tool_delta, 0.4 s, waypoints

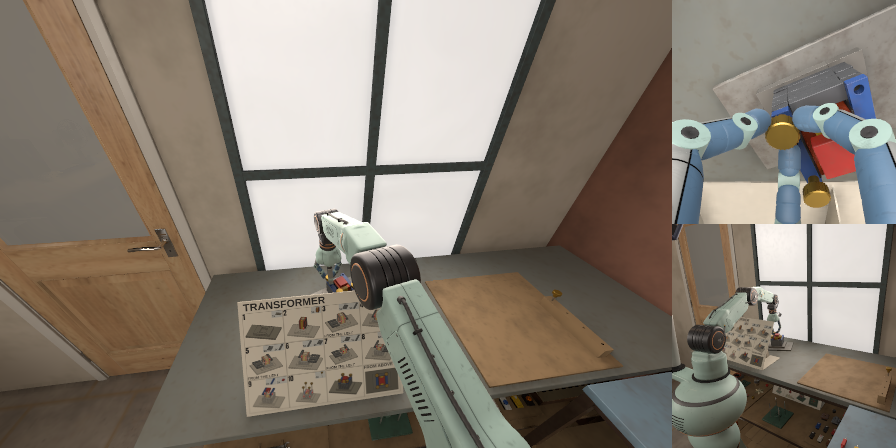R -27 631 617, 1 100 0, 92 -1 -39, 22, tips 0 -20 146, 17 6 146, -14 13 146. Base. Camera 734, 0 53 85, 100 0 0

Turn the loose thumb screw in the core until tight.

R500500497500500500501t500500500i499502500m499500500 B500500500
